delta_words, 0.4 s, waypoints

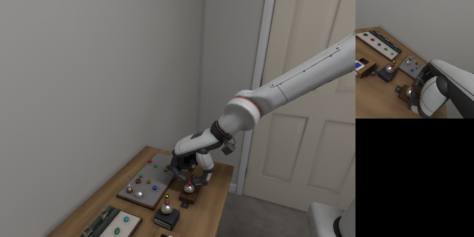R 40 439 519, 0 100 0, -92 0 39, 4, tips 24 48 155, 25 85 157, 9 61 97, -14 58 84, -31 57 76. Camera 497, 0 39 92, 100 -1 0

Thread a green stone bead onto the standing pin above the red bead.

R left 4 up 25 away 2 tipaway 0 open 3t500498500i500501500m500500508r500500507l501499507
